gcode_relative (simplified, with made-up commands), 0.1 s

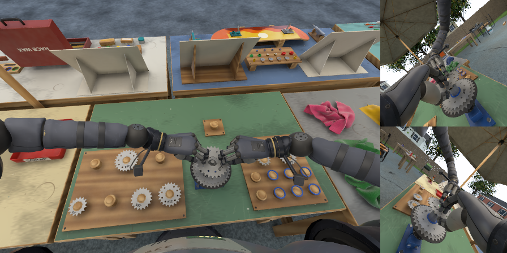R 344 -145 182, 7 57 -82, 6 82 57, 13, tips 15 32 124, 23 59 125, 7 61 125, -10 43 56, -22 42 51. L 357 -58 184, -8 -56 -83, 15 81 -56, 12, tips 15 -32 124, 24 -58 125, 6 -60 124, -10 -43 56, -22 -41 51. Base. Head -5 55. Camera 122 -6 720, 57 -4 -82, -8 -100 0

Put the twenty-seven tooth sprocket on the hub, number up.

T1 G91 G1 X-0.3 Y-0.2 Z-4.0 A0.0 B0.0 C0.0 S0.1
T2 G91 G1 X-0.4 Y0.1 Z-4.0 A0.0 B0.0 C0.0 S0.1
